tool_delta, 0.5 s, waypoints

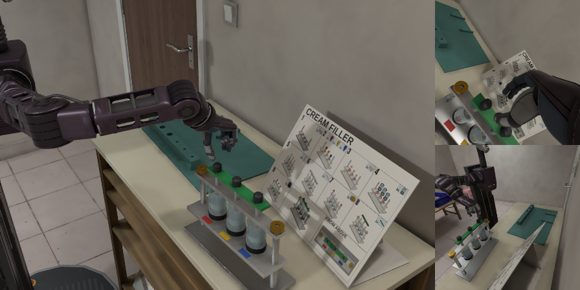R 0 578 922, 11 99 -3, 65 -5 76, 35, tips 13 15 104, 20 63 105, 5 63 105, -9 34 55, -18 33 50. Base. Camera 862, 0 52 85, 100 1 0

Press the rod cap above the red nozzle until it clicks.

R509503506506512515501t502501500i500502500m500501500r500500500l500500500 B500500500
